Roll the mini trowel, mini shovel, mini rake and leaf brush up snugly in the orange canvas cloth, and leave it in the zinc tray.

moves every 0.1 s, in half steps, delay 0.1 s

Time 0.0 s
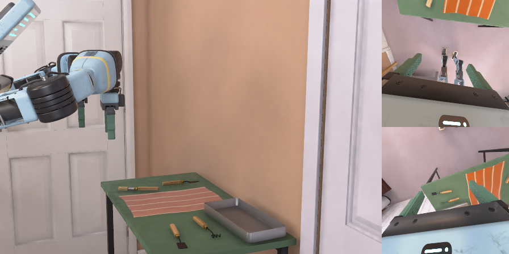C510 R439568606500600500478500597110e417531534 L401572683499600500522500402110e360531747

hold
B504501501
B514503504
B528507509
B541510513
B550512515
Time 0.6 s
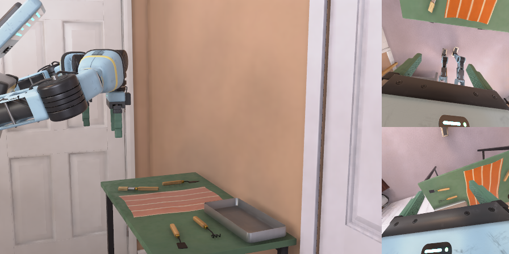C510 R443567609500600500476500597110e423531538 L405571686500600501523501403110e364531750

B556514517
B558515518
B555514517
B550512515
B541510513
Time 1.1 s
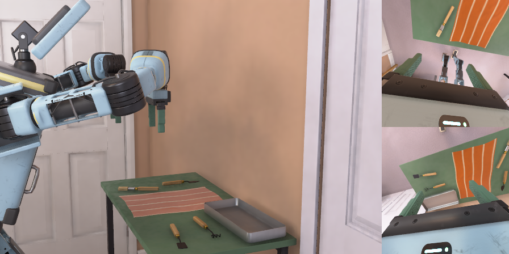C510 R475568635500600500470500595110e456531560 L431572709499600500530500405110e383531768

B530507510
B516504505
hold
hold
hold
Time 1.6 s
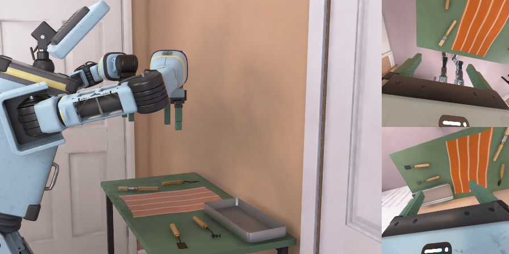C510 R485568644500600500467500595110e470531571 L439572717499600500532500405110e392531776

hold
hold
hold
hold
hold
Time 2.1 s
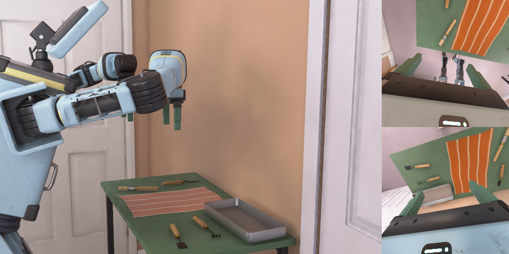C510 R484568644500600500467500595110e470531570 L439572717499600500532500405110e391531776

hold
hold
R506518494500514500495 L498520506500516500494
R515542488500530500482 L495542513500534500479
R526570480500548500500 L495568521500554500500
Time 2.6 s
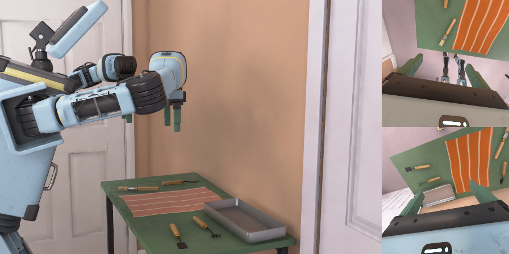C510 R485570643500600500475500597110e470531570 L438575718499600500524500403097e391532776

R535590474500564500468 L494590528500572500483
R538604471500572500500 L491604531500582500500e471554522
R539608469500574500460 L491608533501586498482e468550518
R537608468500576500463 L491606533501586498500e466550518
R539608469501576498463 L489606532500586500483e467546514
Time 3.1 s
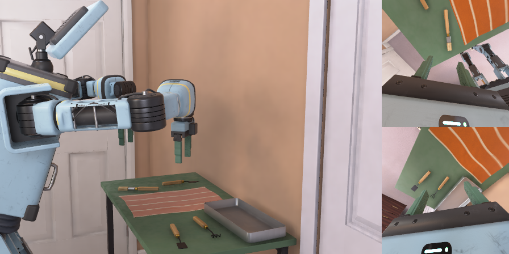C510 R495597635499600500537501593080e470543563 L436601726500600500453500411057e384546782

R539608467501576498500 L491604533500586500500e471542511
R539606469500574500482 L492598529501580498493e476536507
R535608472500568500500 L492576523501562498500
R530602477501558498500 L497550516501542498500
R518580485501534498500 L499526508500522500500
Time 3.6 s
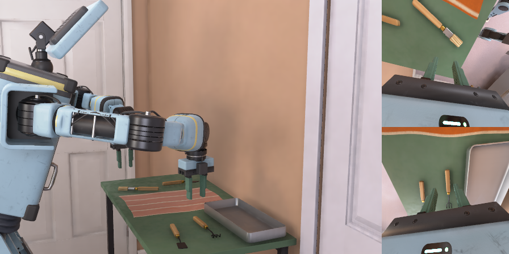C510 R505627627499600500588501547040e469556560 L434626733500600500407500462036e377557784

R506554496
R500526500
hold
hold
hold
R502500501
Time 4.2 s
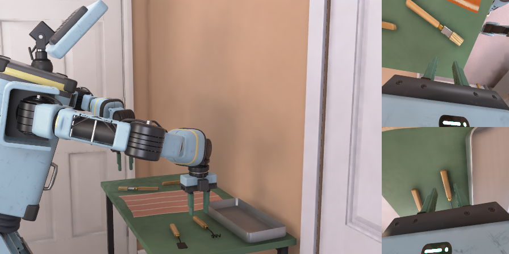C510 R506637626500600500592500539040e469563561 L434628734500600500405500468036e377558784

R502504501
R499514504
R499524504
R501528504
R499528502
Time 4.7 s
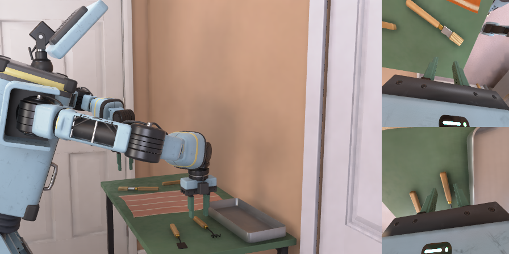C510 R506640626500600500592500539040e469564562 L434628734500600500405500468036e377558784

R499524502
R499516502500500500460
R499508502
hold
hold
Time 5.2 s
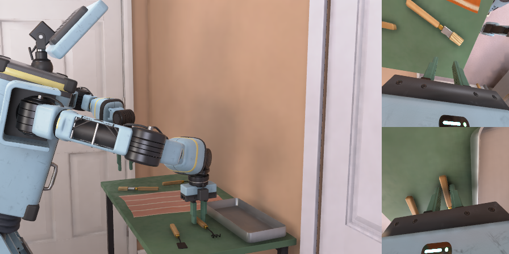C510 R506645627500600500592500539015e469567564 L434628734500600500405500468036e377558784

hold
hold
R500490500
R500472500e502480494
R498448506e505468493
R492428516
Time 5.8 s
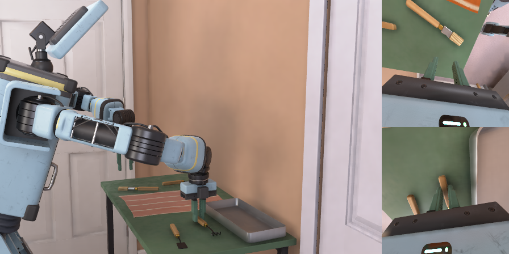C510 R506643627500600500592500539014e469565563 L434628734500600500405500468036e377558784

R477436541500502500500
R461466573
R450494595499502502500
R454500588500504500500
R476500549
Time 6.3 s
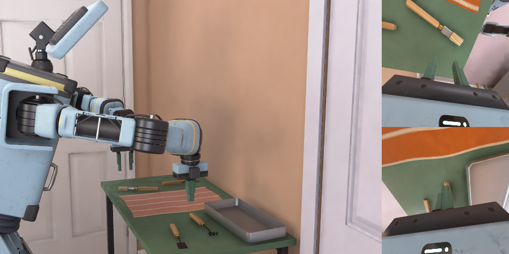C510 R498631642500600500593500538000e472560571 L434628734500600500405500468036e377558784

R493500513
hold
R501500496500500500540
R510504482500498500500
R520510462500496500500
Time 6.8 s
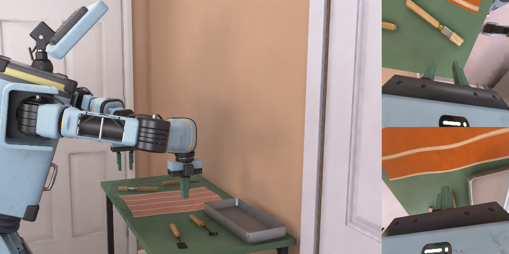C510 R495631648501600500593500537005e472561575 L434628734500600500405500468036e377558784

R529516436500494500500
R536520422500492500500
R530524432
R518526455
R507516479
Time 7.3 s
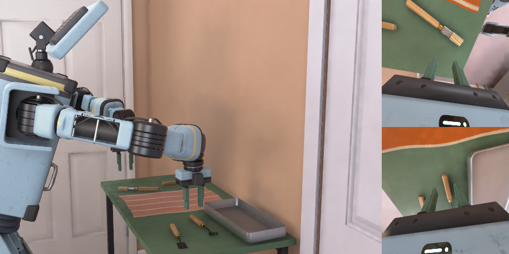C510 R503635632500600500591500541040e470562564 L434628734500600500405500468036e377558784

hold
R502500501500500500500
R500500500
hold
hold
R501508503
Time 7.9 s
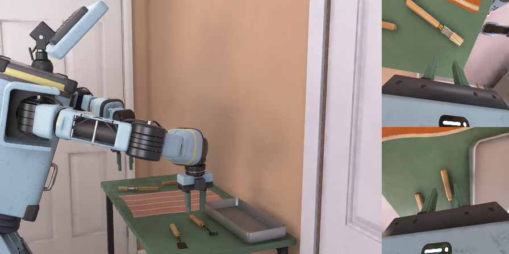C510 R504637629500600500591500541040e469563563 L434628734500600500405500468036e377558784

R501520504
R499528504
R499528504
R499526504
R499522504500502500500
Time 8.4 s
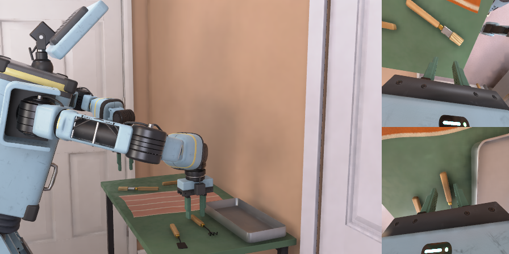C510 R504643630500600500591500541040e469566564 L434628734500600500405500468036e377558784

R499512502
R500504500
hold
R500500500500500500460
hold
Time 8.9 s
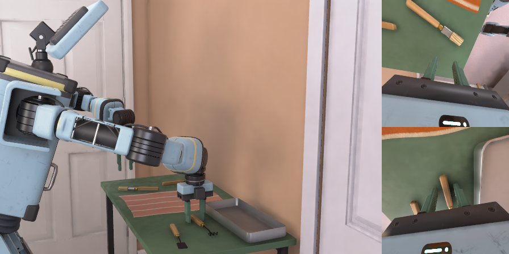C510 R503645630500600500591500540040e469567565 L434628734500600500405500468036e377558784

hold
hold
hold
hold
R500492500
R500474500
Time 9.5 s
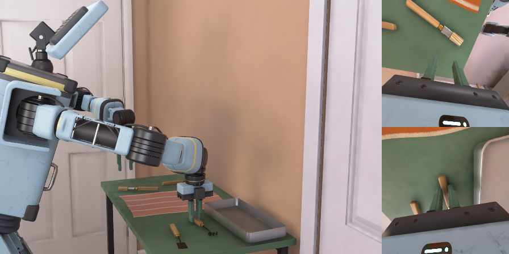C510 R503645630500600500591500540014e469567565 L434628734500600500405500468036e377558784

R499452504
R494430511
R482434534
R465464568499502502500e514482545
R453490591499504502500e515494567
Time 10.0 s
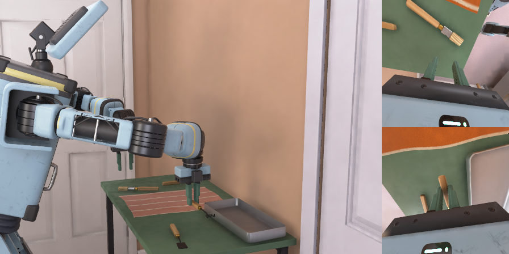C510 R501631636500600500592500540014e470561565 L434628734500600500405500468036e377558784

R451498597500504500500
R451500595500504500500
R450502595500504500500
R450502595500504500500
R451502597502504501500
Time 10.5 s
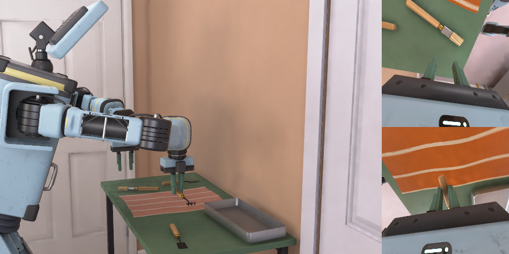C510 R487631663500600500593500536014e473562586 L434628734500600500405500468036e377558784

R451500595503504499500
R453500590501504498500
R464506572
R477514547500502500500
R488516523
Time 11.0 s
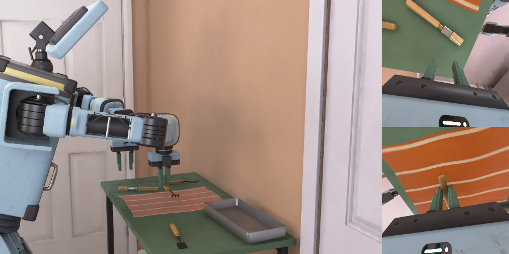C510 R475632686500600500594500533014e470564608 L434628734500600500405500468036e377558784

hold
hold
hold
hold
R501514503
